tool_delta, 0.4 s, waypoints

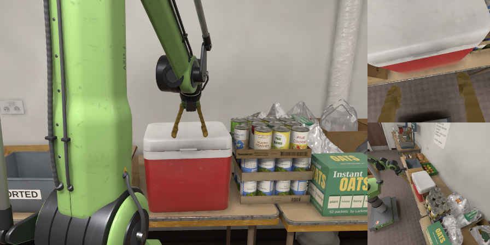R 16 309 933, -2 91 41, 100 0 4, 96. Camera 1412, 0 28 96, 100 2 0

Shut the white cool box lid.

done
